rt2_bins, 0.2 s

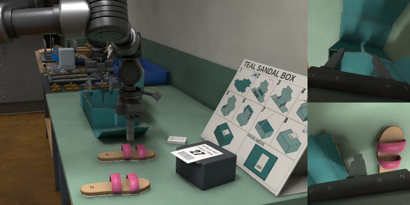R 536 -236 37, -1 0 -100, -11 -99 0, 0. L 564 195 92, 0 0 -100, 99 -10 0, 74. Base. Camera 151 -1279 463, 39 88 -27, 91 -40 1

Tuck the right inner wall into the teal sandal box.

0 130 128 116 128 128 128 255 128 128 128 128 128 128 83 128 128 128
